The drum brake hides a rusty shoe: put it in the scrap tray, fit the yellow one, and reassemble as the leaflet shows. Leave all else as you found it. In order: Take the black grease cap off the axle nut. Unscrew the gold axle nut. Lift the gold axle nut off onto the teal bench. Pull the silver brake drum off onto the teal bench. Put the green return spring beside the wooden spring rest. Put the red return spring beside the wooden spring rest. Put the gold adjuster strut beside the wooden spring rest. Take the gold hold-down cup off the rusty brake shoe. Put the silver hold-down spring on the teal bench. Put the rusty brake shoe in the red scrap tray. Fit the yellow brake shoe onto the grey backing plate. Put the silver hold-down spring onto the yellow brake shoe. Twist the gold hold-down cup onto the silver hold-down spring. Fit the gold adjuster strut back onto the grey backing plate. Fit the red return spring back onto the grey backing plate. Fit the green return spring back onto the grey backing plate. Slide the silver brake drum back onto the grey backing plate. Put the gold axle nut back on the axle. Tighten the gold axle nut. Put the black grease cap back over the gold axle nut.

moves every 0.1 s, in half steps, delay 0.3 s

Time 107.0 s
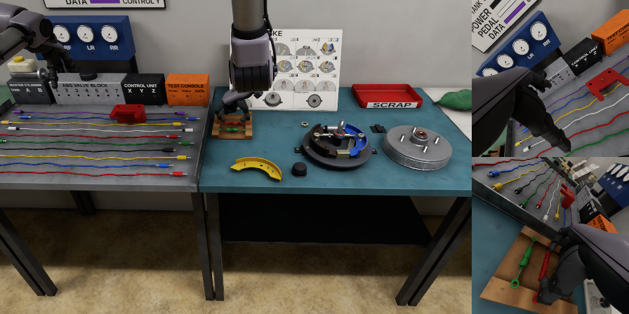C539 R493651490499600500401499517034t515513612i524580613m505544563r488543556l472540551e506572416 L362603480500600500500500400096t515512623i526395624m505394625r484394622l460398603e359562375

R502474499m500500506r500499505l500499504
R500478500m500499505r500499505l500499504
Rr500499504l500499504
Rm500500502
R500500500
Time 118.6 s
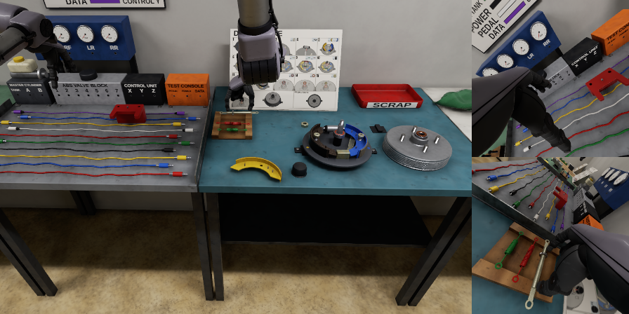C539 R497643499499600500401500513041t513510625i524587627m505545563r488543556l472540551e511571423 L362603480500600500500500400096t515512623i526395624m505394625r484394622l460398603e359562375

hold
hold
hold
R504514505501502502500
R505528506501504502500
R505526504
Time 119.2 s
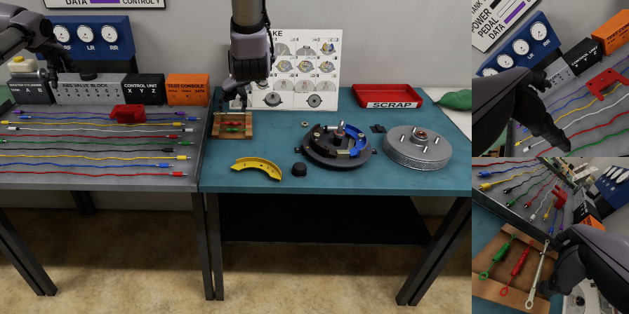C539 R493644501500600500401500513041t513510625i524587627m505545563r488543556l472540551e505570426 L362603480500600500500500400096t515512623i526395624m505394625r484394622l460398603e359562375

R503516500
R501508502
hold
hold
hold
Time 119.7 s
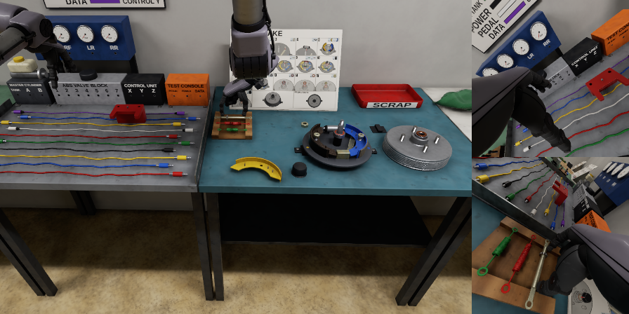C539 R494650501499600500401499515041t513510625i524587627m505545563r488543556l472540551e506570429 L362603480500600500500500400096t515512623i526395624m505394625r484394622l460398603e359562375

Rt502513500i499488500l500500501
Rt502504501i500495500m500499505r500498504l500499504
R499498498t502494500i501503499m500500507r500497507l501498506
Rt501490499i500506498m500499509r500499506l500499505
Rt501490499i501507499m500499507r500499506l500499504
R501498502i500504499l500499503
R500486500t500498500i500501500
R500474500
